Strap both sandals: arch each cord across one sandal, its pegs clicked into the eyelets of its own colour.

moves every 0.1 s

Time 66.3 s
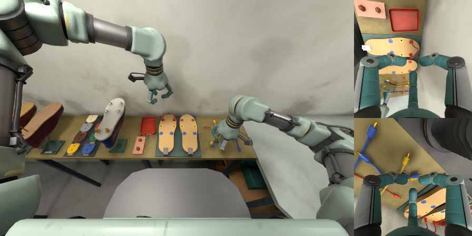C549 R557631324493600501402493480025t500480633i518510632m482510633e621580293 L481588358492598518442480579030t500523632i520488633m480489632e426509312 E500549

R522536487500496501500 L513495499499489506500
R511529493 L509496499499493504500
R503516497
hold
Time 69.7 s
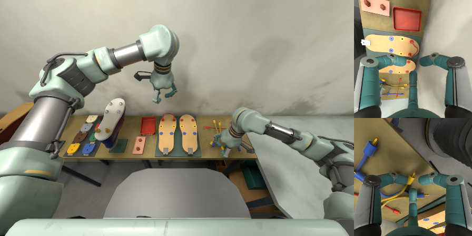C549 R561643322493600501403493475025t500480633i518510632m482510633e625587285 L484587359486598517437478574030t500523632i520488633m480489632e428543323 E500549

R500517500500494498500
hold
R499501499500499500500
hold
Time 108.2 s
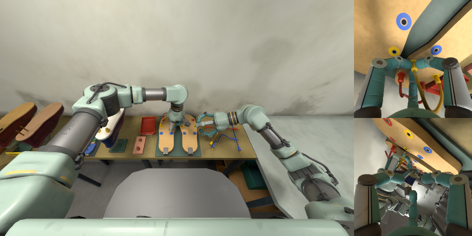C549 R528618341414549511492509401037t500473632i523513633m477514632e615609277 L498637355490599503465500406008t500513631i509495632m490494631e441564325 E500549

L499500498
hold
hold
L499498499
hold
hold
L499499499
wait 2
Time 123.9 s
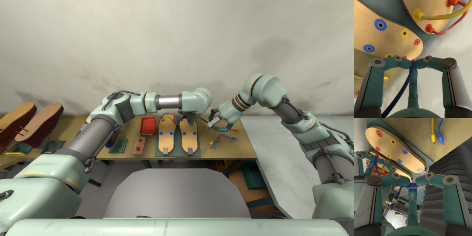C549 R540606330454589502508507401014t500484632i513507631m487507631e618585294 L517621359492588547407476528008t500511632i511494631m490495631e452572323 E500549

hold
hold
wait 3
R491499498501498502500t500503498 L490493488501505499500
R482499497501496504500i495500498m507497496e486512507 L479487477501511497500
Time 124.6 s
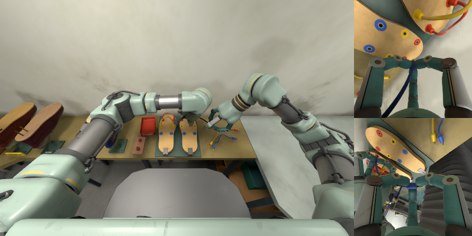C549 R539606330454589502509507401014t500484632i513507631m487507631e618585294 L516621358493588547408476530008t500511632i511494631m490495631e451571323 E500549

R470500496501493506500 L466483467498514495500
R462500496500490508500 L457485464494515494500
R456501495500488511500i494499498 L450489466490513494500e434505488
R453503495500486513500i494499497 L447496470486511494500e434509482
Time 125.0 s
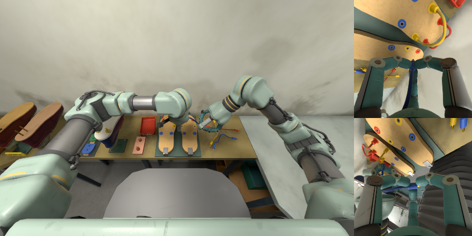C549 R527606329445584497519509402014t500485631i513507632m487508631e610592298 L503615346507590543413485547008t500511632i511494631m490495631e429570322 E500549

R452505494501485514500 L447503477482509496500e438512478
R452508495501484514500 L449509484480507497500
R456514495501485514500 L457517493479504499500
R463520496501486513500 L467523500479500500500
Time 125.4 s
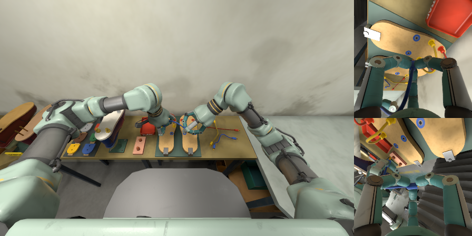C549 R509609327433573485536514408014t500485631i513507632m487507631e596603300 L485619339514597519418501557008t500511632i511494631m490495631e409574313 E500549

R475527497501489510500e469534488 L482528508482496502500
R486530498501492508500m507496495 L494529511486494503500
R494522498 L501520509492495503500
Rt500502499 L502509503
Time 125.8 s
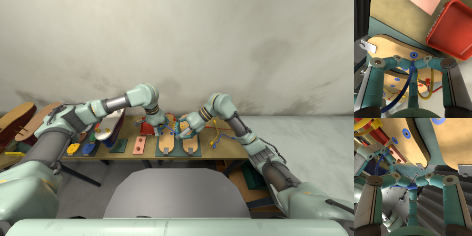C549 R502619326428565477545519413014t500485631i513507632m487507631e588614295 L480629342512599501415510551008t500511632i511494631m490495631e410578312 E500549

R500501499i494499497m507496496
hold
R500499499500499500500
hold
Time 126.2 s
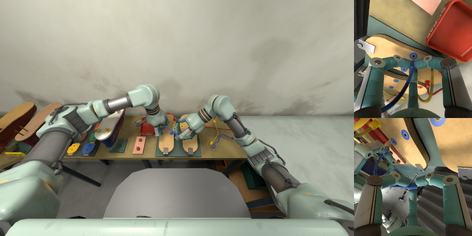C549 R502620326428565477545520413014t500485631i513507632m487507631e587615294 L480630342511599500414509550008t500511632i511494631m490495631e410578313 E500549

Ri494500497
Li481510484m519511483
R500498499
R501498499 L501498499
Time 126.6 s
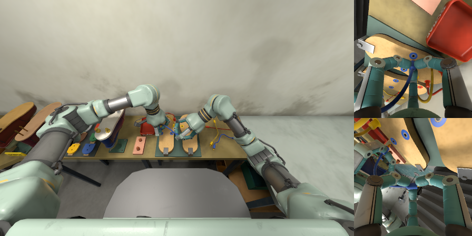C549 R502620326428565477546519413014t500485631i513507632m487507631e587614294 L480630342511599501414509550008t500511632i511494631m490495631e410578313 E500549

hold
hold
R501499499 L501499499
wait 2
L500498499
hold
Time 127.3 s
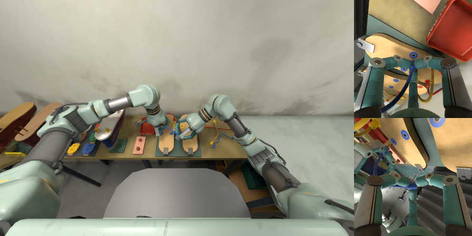C549 R503620326428565477546519413014t500485631i513507632m487507631e588614294 L481630342511599501414509550008t500511632i511494631m490495631e411578313 E500549

hold
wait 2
L500503499499500501500
L500508499498500502500
L500511498
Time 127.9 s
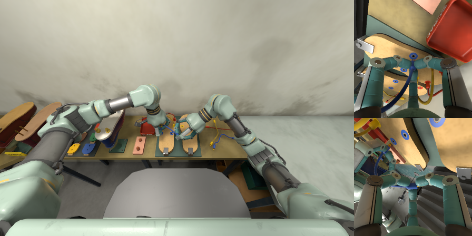C549 R503620326428565477546519413014t500485631i513507632m487507631e588614295 L481631342510599499414509550008t500511632i511494631m490495631e411579313 E500549

L500510499t500485487
L500508499
L500507499
Ri494499497
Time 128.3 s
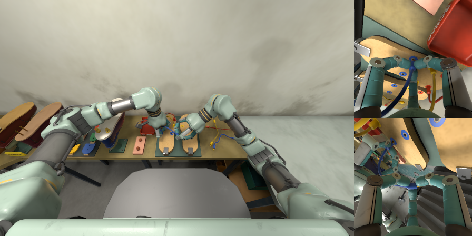C549 R503620326428565477546519413014t500485631i513507631m487507631e588614295 L481634342509600499414509550008t500511632i511494631m490495631e412580313 E500549

hold
hold
L500505499
Rm508497496 L500508499
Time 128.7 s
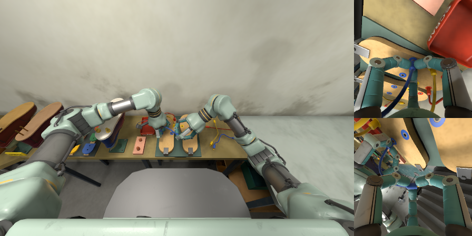C549 R503620326428565477546519413014t500485631i512507631m487507631e588614295 L481635342509600499414509550008t500511632i511494631m490495631e412581313 E500549

Rm508497495 L500511499
L501512499
L501510499
L501508499t500485489i481511483
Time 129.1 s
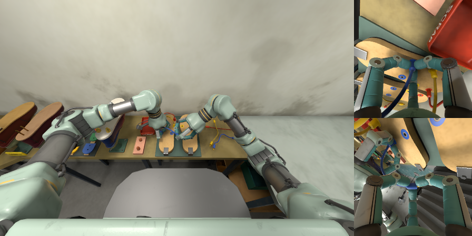C549 R503620326428565477546520413014t500485631i512507631m487507631e588614295 L481637343510600499414509550008t500511631i511494630m490495631e412582313 E500549

L500504499
L500500499
L500499498
hold
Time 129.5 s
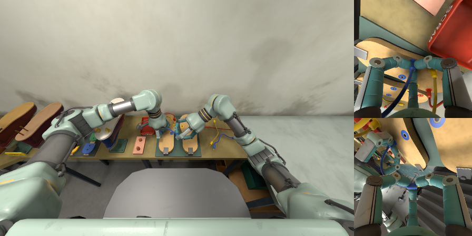C549 R503620326428565477546519413014t500485631i512507631m487507631e588614295 L481636342509600499414509550008t500511631i511494631m490495631e412582312 E500549

hold
R500498498 L501498499
L501497499
hold
L501498499m520511482
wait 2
L500499499t500492495i489506493m511506492
Ri495498497m508498495 Lt500499500i499500500m501500500
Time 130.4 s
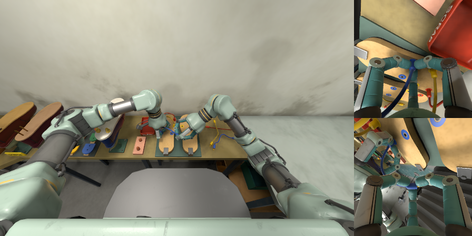C549 R503620326428565477546519413014t500485631i512507631m487507631e588614295 L481636342509600499414509550008t500511632i511494631m490495631e412582312 E500549

Lt500502500i501499500m499499500
Lt500503500i502498500m498499500
Rm508497495 Lt500504500i503498500m497498500
Rt500501499i495500498m507498496 Lt500508500i507496500m493495500
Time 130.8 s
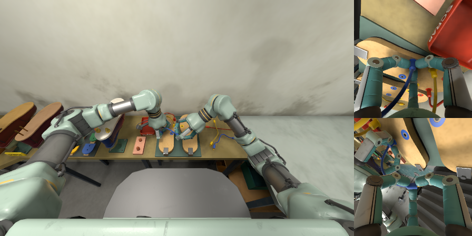C549 R503620326428565477546519413014t500485631i513507631m487507631e588614295 L481636342509600499414509550013t500514632i513493631m488494632e412582312 E500549

Ri496500498m506498497 Lt500508500i508495501m492495500
Lt500506500i505497501m494496501
Rt500501500
hold
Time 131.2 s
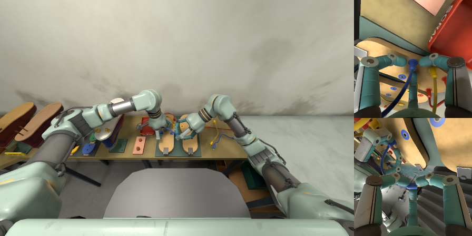C549 R503620326428565477546519413014t500484632i513507631m487507632e588614295 L481636342509600499414509550029t500522632i519489632m481489632e412582312 E500549

hold
Rt500501499
L500495499
L500490498e501498501
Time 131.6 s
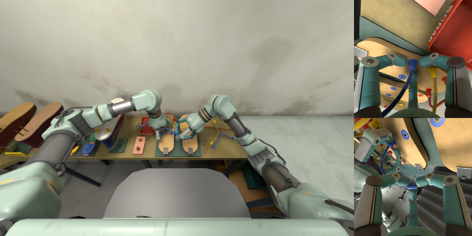C549 R503620326428565477546519413015t500484632i513507631m487507632e588614295 L481636342509600499414509550029t500523632i519489632m480489633e412582312 E500549

R496501502501498503500 L500482497
R490506509502493509500 L499474497
R484510514503490514500t500502499 L499467497500501500500
R480512517504488517500 L499464498
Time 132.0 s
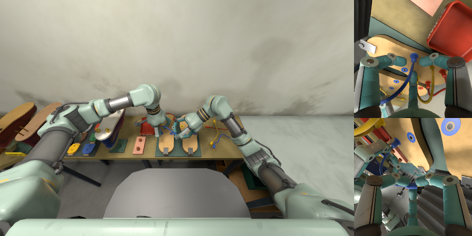C549 R499622329424559472550525417015t500484632i513507631m487507632e583617294 L480628341509600499414509550029t500523632i519489632m480489633e411576314 E500549

R479512517504488518500 L496464499500501496500
R479513517504487518500 L490466502500500489500
R483510513503490514500m506497496 L488474504500500487500
R489505507i495499498
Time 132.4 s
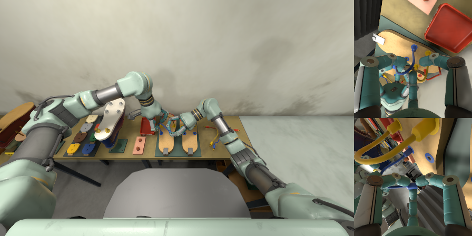C549 R492626335418542462555540426014t500485631i513507632m487508631e570619296 L478616342519598499416517551029t500523632i519489632m480489633e404571312 E500549

hold
R501499499501500501500i494499497 L501498499
R507498496499501497500t500502499m506497496
R515496490496502490500
